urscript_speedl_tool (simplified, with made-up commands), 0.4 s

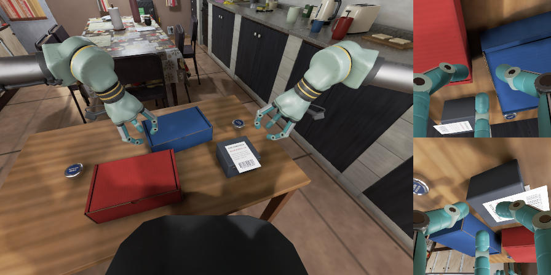R 195 366 406, -37 92 12, -59 -13 -79, 37, tips 0 -26 146, 23 13 147, -23 13 147. L -197 368 384, 20 97 12, -64 3 76, 37, tips 0 27 147, 23 -13 147, -23 -13 147. Base. Head 0 45. Camera 518, 0 71 70, 100 0 0

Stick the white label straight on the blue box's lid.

right: speedl(in_tool([0.004, -0.004, 0.000, 0.00, 0.00, 0.00]), a=5)
right: rq_move(188)
right: set_thumb([0.000, 0.000, 0.000])
right: set_index([0.000, 0.000, 0.000])
right: set_middle([0.000, 0.000, 0.000])
left: speedl(in_tool([-0.005, -0.003, 0.001, 0.00, 0.00, 0.00]), a=5)
left: rq_move(188)
left: set_thumb([0.000, 0.000, 0.000])
left: set_index([0.000, 0.000, 0.000])
left: set_middle([0.000, 0.000, 0.000])
set_base([-0.005, 0.014, -0.047])
set_head([0.00, 0.00])
